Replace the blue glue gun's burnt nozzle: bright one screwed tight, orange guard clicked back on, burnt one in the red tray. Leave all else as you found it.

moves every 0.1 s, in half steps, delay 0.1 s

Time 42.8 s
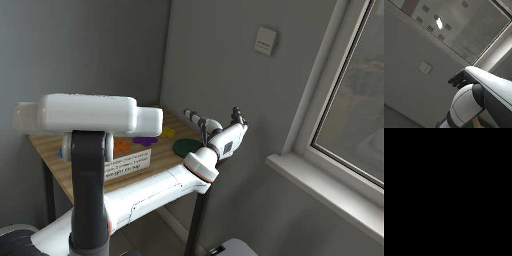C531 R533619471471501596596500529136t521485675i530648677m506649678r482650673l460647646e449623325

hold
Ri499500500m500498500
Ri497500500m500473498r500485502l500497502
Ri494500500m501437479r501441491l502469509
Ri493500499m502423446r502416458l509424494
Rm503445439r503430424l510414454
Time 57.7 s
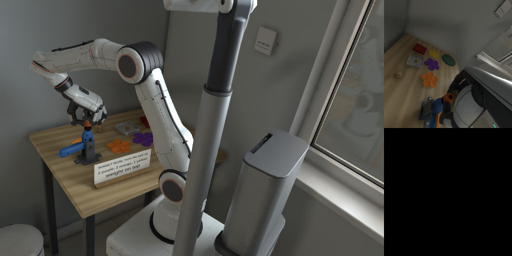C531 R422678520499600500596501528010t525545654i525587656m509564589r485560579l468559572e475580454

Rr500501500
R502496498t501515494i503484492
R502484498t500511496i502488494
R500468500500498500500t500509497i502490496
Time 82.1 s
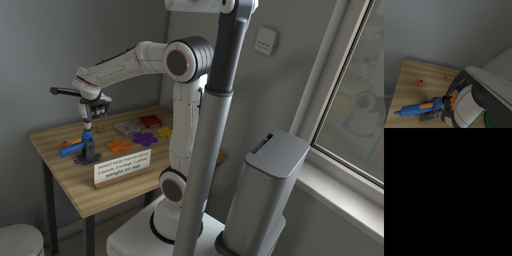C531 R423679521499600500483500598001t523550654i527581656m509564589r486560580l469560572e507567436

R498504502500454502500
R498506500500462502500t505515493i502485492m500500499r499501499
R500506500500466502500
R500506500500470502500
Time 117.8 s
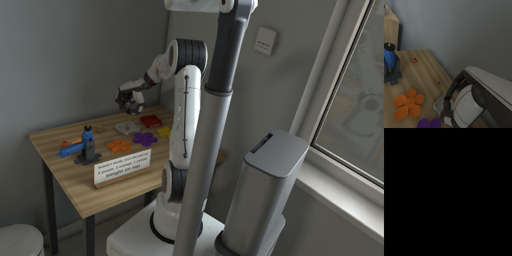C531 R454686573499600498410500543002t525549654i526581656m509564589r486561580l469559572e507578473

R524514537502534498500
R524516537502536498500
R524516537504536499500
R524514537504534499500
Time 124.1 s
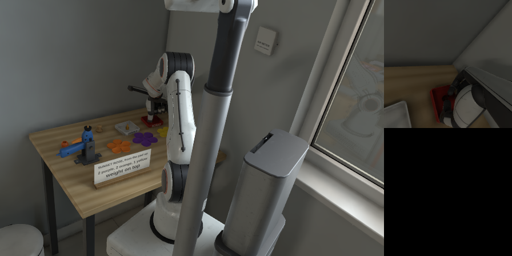C531 R479711612499600500517500599005t525548652i525588654m509561598r486557588l470557579e500595493

R493458491500476500500m499502506r500499504l499500504
R488470486500468500500m500500503
R485480483500464500500t500498500m500500503r499500503l500500503
R481482480500464502500
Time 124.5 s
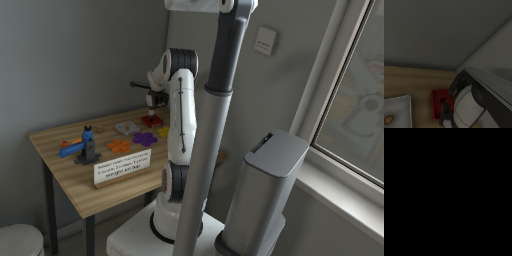C531 R477703610500600500497500600014t524541655i524592657m509562602r486556591l469557583e503591489

R479486478498464502500r500501502
R479486478500464502500l501499501
R477488480500464502500m500500501
R477490478500464502500
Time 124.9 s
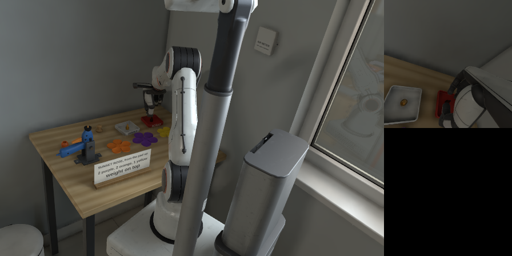C531 R473701607501600500470500595015t524541654i524592657m509562605r486557594l470556585e505588487

R477492478499464504500
R478494476497464504500
R477494478498464502500
R477496478500466502500
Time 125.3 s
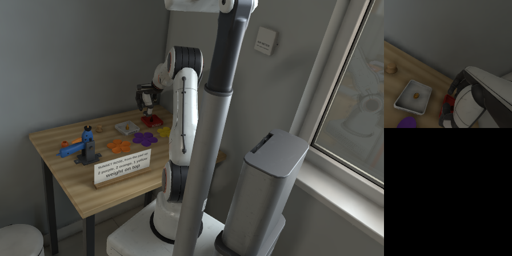C531 R468699602501600500444500583015t524541654i524592657m509562605r486557594l470555585e506588487

R477496478499466504500
R478498476497464504500
R478500476498464502500
R478502476500464502500
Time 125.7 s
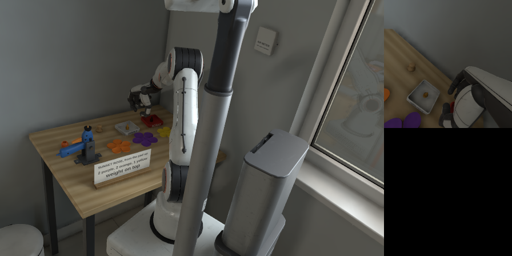C531 R463699598500600500427500568015t524541654i524592657m509562605r486557594l470555585e506589488

R477502478500464502500
R478504476498464502500
R477506478498464502500
R477508478498464502500
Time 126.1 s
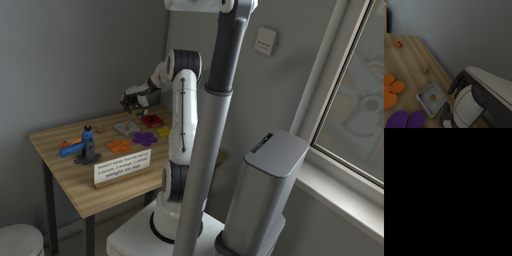C531 R457700593500600501409500542015t524541654i524592657m509562605r486557594l470555585e506592491

R479512478498464502500
R481512478498466502500
R485516483498468500500
R488520488498470500500
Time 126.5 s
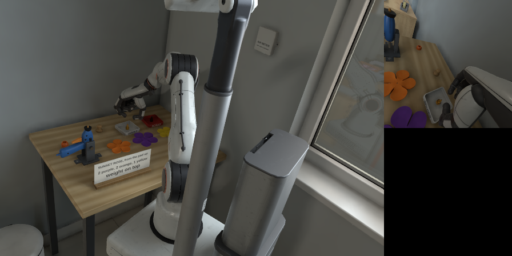C531 R453702589500600500401500516015t524541654i524592657m509562605r486557594l470555585e504596495

R495522493498478502500
R501518496500488502500
R503508496
hold
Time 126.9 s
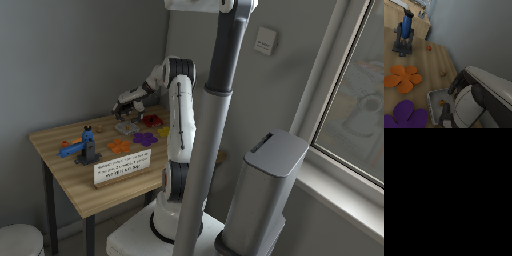C531 R452707588500600500400500502015t524541654i524592657m509562605r486557594l470555585e503602499

R500498498
hold
R500500498t500503500i500497500
R500512498498500498500t500501500i500498499l500500499
R500524498499500496500t501504499i501496498m500500497r500500498l500501497
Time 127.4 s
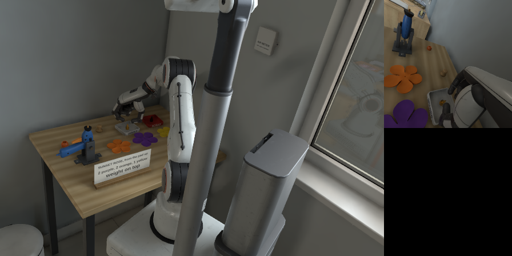C531 R452707588499600500400499502014t524542654i524592657m509562605r486557594l470555585e503602500

R498532498501500496500t500499500i500499499m500501500r499500500l500501500
R498530500501500496500t500501499i500497499m500500499r500500499l501500500
R500528500501500494500t500503499i500495499m500500497r500501497l501500497
R500524498t500501501i500499501m500500501r500500501l500499501
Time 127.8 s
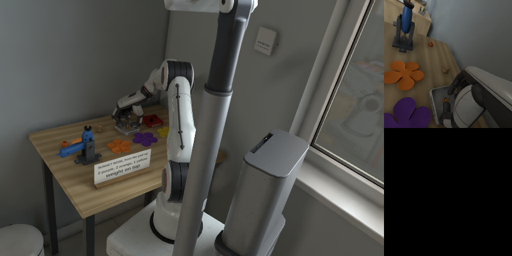C531 R452714589503600499400503502011t524543654i525590656m509562604r486557593l470556584e502606502

R500512498t500501501i500500501l500500501
hold
R500504498500500500500t500500501l500500501
Rm500500501
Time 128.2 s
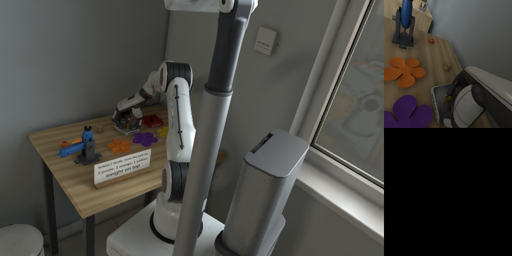C531 R452717589505600500400505502008t525545654i525588656m509562605r486557594l470556584e501607502

hold
Rt500503500i500498500
Rt500505500i500496501
hold
Rt499505500i500495500
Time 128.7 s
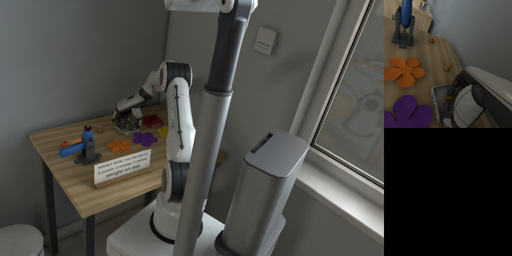C531 R452717589505600500400505503006t525546655i525586657m509561605r486557594l469555585e501607502

Rt499499500i500498500
Rt500503497i501495497m500500499r500500498l501500498
Rt501509495i502490495m500500496r500500496l501501496
Rt502514493i503486492m500499495r500500496
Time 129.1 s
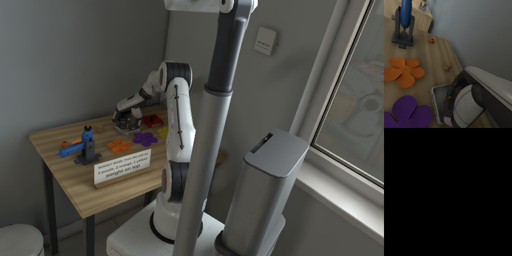C531 R451717589505600500400505503003t525549655i525583657m509561605r486557594l469555584e501607502

Ri502487494m500500495r500500496l501501496
Rt501513495i502487494m500500495r500500496l501501496
Rm500500495r500500496
Rm500500496r500501496l500501497
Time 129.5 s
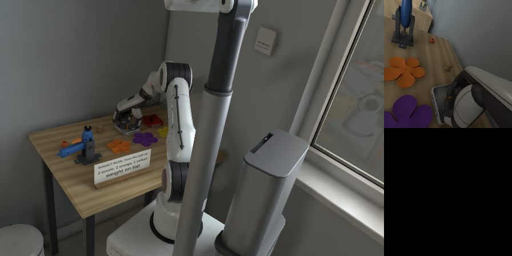C531 R452717589505600500400505503000t525550653i526582656m509561599r486557588l470557579e501607502

Rm500500496r500501496l500501497
Rm500500496r500501496l500501497
R501492496
R501480496500498500500t502513494m500501497r499501497l500501497
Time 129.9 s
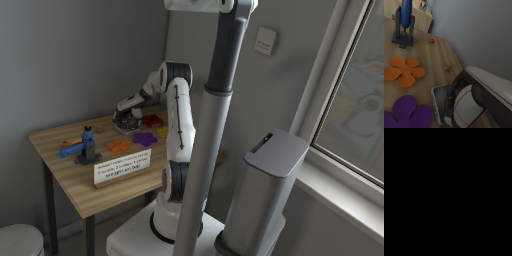C531 R452717589505600500400505503000t524550654i526582656m509561594r486558584l470558576e501607502

R496458489500492500500t502512495i502489494r499502498
R491442480500486502500t502507497i501493496m500502498r499502498l500501498
R484436463498476502500t502506498i501494497m500502498r500502499
R479440446498470502500t502507497i501493496r500502499
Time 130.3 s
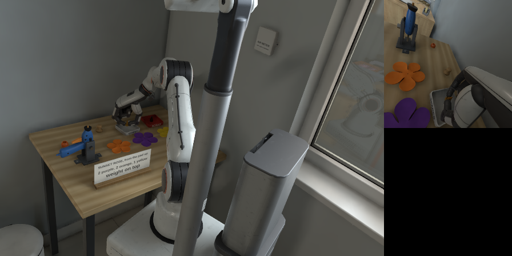C531 R451709587504600500400504497001t524550654i526582656m509563590r486559580l469559572e501604500

R472442436498466502500t502509496i502491495
R472444430496466499500t502511496i502490495
R470448430496466499500t502512495i502489494
R470450430496466501500t502513494i502487493
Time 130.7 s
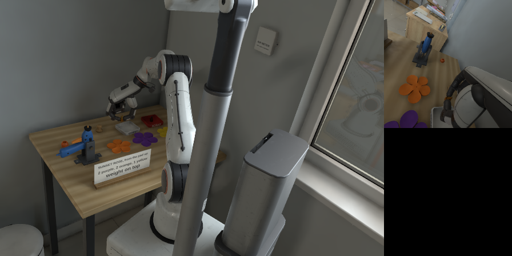C531 R445697574503600501404503473002t525550654i526582656m509564589r486561579l469560572e498597494

R470452430496466501500
R470452428496466501500t503514494i503486493
R470454426496466501500
R470456426496466499500
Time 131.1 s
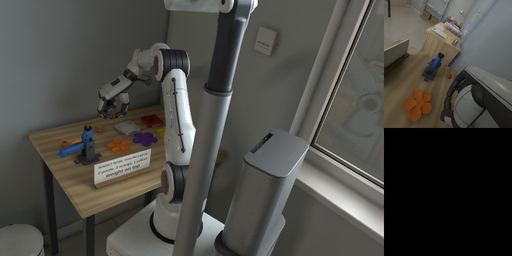C531 R438687559502600501414502449001t524550654i526582656m509564588r486561579l469560572e495591487

R470458428496466499500
R468458425496466501500
R468460425496466501500
R467462423496466501500
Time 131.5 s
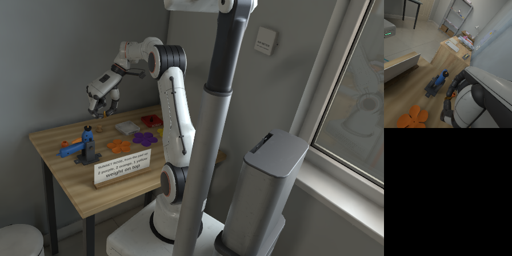C531 R431678544501600501430502429001t525550654i527582657m509564588r486561579l469560572e492586480

R467468423498466500500
R468476425498468500500
R474496437496472499500
R484518455496480499500
